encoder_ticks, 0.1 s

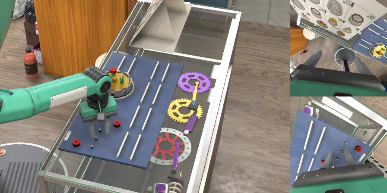R joints 94 70 -109 115 -96 76 -65, 496 -375 61, 0 0 -100, -93 -36 0, 37. L joints 115 53 -100 103 -73 97 -130, 560 289 305, 0 0 -100, 0 -100 0, 110. Torso joints 748. Base. Camera 625 -1501 1170, 1 76 -65, 100 0 2
3119,2839,810,3359,961,2911,1308,37,3358,2650,914,3220,1218,3150,568,110,748,0,0,2048

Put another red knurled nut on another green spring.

3117,2822,813,3354,963,2911,1319,37,3358,2650,914,3219,1218,3150,567,110,748,0,0,2048
